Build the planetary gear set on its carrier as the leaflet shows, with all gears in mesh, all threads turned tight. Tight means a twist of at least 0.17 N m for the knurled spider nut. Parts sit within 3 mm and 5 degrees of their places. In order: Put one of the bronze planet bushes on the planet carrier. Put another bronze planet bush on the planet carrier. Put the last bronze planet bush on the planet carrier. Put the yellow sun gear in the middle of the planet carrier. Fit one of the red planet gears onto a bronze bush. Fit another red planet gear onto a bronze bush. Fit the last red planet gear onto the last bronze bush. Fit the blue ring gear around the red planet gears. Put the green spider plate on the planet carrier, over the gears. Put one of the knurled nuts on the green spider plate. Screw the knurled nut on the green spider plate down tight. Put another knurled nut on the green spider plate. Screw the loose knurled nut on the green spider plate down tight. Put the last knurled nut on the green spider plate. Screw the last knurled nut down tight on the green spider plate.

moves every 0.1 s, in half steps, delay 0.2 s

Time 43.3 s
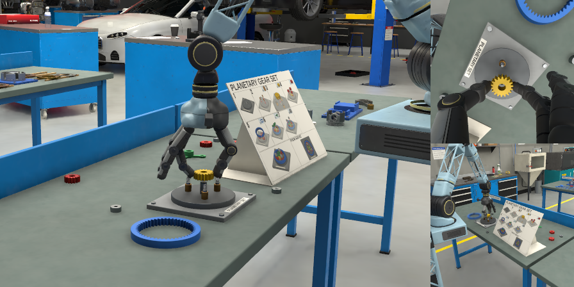C513 R496599622501600500400501494042t500465676i530599675m500531678r470599675e561434622

R503512501
R501512502
R500514500
R500518500
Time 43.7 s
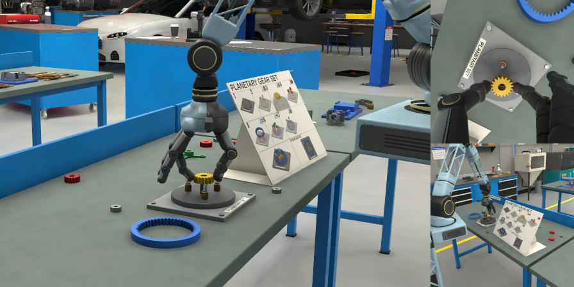C513 R496602622501600500400501494042t500465676i530599675m500531678r470599675e559435622

R500520500
R500518500
R503514501
R503514501
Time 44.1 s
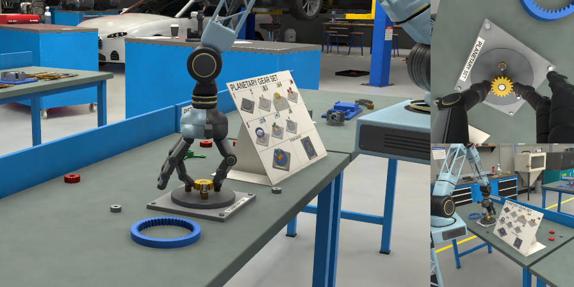C513 R496606622501600500400501494042t500465676i530599675m500531678r470599675e556437622

R500510500
R500506500
R500502500
hold
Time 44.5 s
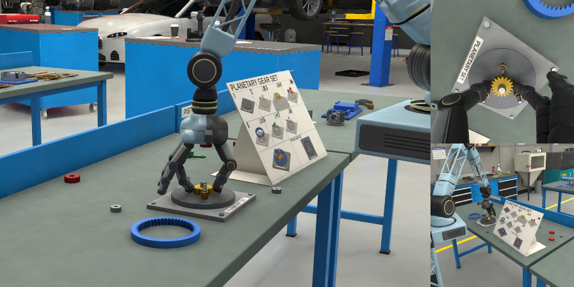C513 R496609622501600500400501494042t500465675i530599675m500531678r470599675e554439622

hold
Rt500506499m500491498
R501498502t500501500m500499500
Rt500499500m500501500
hold
Rt500499500m500500499
R500494500t500499500m500501500
R496466502t500495500i500502499m500505500r500502499
R488440506500498500500t500492500i500513492m500507500r500513492
